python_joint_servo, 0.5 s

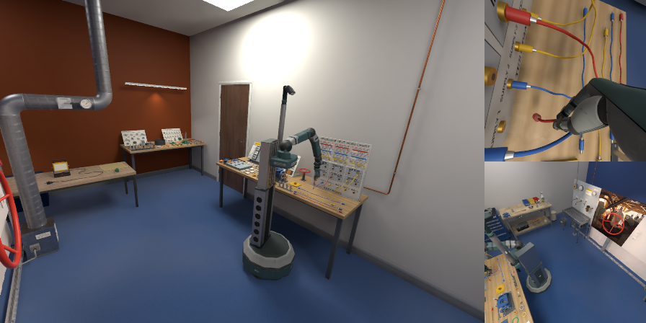R joints -64 64 88 28 116, 284 505 924, -37 48 -80, 49 -63 -60, 0, tips 16 39 126, 18 54 126, 6 45 63. Torso joints 855. Base. Camera 608 -1786 1711, -47 84 -28, 86 50 5
arm.servo_j([-1.110, 1.115, 1.533, 0.489, 2.020])
arm.gripper.move(0.000)
arm.move_thumb(0.016, 0.039, 0.126)
arm.move_index(0.018, 0.054, 0.126)
arm.move_middle(0.006, 0.045, 0.063)
torso.move(0.855)
base.move(0.000, 0.000, 0.000)

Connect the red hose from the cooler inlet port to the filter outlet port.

arm.servo_j([-1.110, 0.876, 1.755, 0.411, 1.706])
arm.move_thumb(0.016, 0.055, 0.120)
arm.move_index(0.019, 0.038, 0.121)
